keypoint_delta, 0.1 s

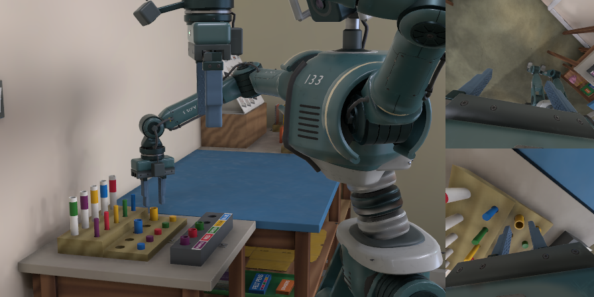R -195 498 1798, 0 100 0, 87 0 49, 36. L -19 127 914, 0 100 0, -12 0 99, 110. Base. Camera 563, 0 19 98, 100 1 0

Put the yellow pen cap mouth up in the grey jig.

R500509500500500500500500500 L500500500 B500500500
